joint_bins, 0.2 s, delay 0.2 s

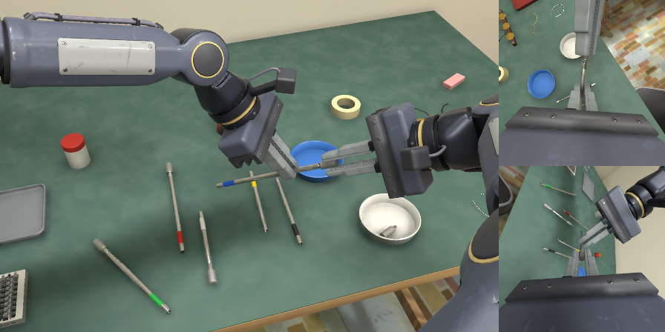R joints 16 59 11 53 29 78 4, 629 -143 171, -1 85 -53, 39 49 78, 11. L joints -4 63 29 64 -24 45 -58, 628 -76 138, 17 -52 -84, -99 -9 -14, 7. Torso joints 522. Camera 131 -233 655, 65 29 -70, 38 -92 -2

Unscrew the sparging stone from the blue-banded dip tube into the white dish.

134 129 143 128 115 125 43 0 128 128 128 128 128 128 128 0 128
